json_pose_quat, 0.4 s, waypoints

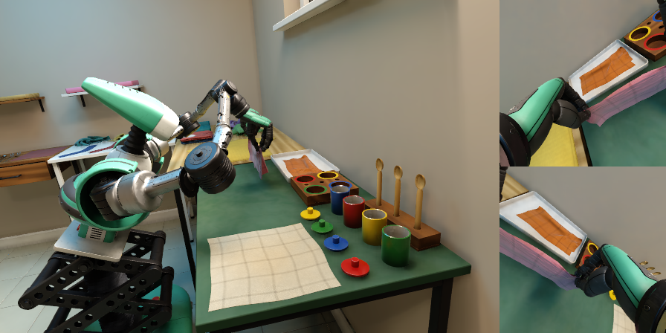R 589 -49 929, -1 1 -100, 100 -4 -1, 0, tips 15 32 124, 23 45 124, 5 45 124, -13 47 121, -28 49 109. L 600 149 929, 1 0 -100, -100 5 -1, 0, tips 16 -35 124, 17 -49 125, 4 -45 125, -12 -47 121, -27 -49 109. Base. Camera 376 -1005 1189, 16 94 -31, 97 -20 -11
{"right": {"position": [0.589, -0.049, 0.929], "rotation": [0.006, -0.722, -0.692, 0.003], "gripper": 0.000, "thumb": [0.015, 0.032, 0.124], "index": [0.023, 0.045, 0.124], "middle": [0.005, 0.045, 0.124], "ring": [-0.013, 0.047, 0.121], "little": [-0.028, 0.049, 0.109]}, "left": {"position": [0.600, 0.149, 0.929], "rotation": [0.005, -0.691, 0.723, -0.005], "gripper": 0.000, "thumb": [0.016, -0.035, 0.124], "index": [0.017, -0.049, 0.125], "middle": [0.004, -0.045, 0.125], "ring": [-0.012, -0.047, 0.121], "little": [-0.027, -0.049, 0.109]}, "base": [0.000, 0.000, 0.000]}

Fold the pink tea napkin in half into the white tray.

{"right": {"position": [0.596, -0.014, 0.929], "rotation": [0.006, -0.721, -0.693, 0.001], "thumb": [0.017, 0.050, 0.118], "index": [0.019, 0.038, 0.120], "middle": [0.005, 0.042, 0.122]}, "left": {"position": [0.607, 0.185, 0.930], "rotation": [0.006, -0.691, 0.723, -0.004], "thumb": [0.017, -0.052, 0.118], "index": [0.019, -0.036, 0.120], "middle": [0.005, -0.041, 0.123], "ring": [-0.012, -0.048, 0.121]}}
